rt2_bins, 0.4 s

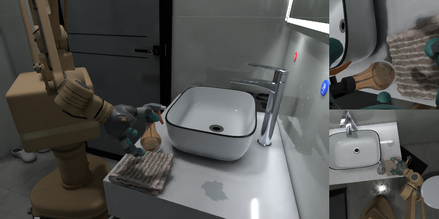R 253 -592 146, 76 -9 -64, -64 8 -77, 104, tips 0 -63 119, 54 31 120, -54 31 120. Camera 96 -1112 480, 37 83 -43, 91 -41 0

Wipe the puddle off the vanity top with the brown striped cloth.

0 128 128 97 128 128 128 55 128 128 128 128 128 128 128 128 128
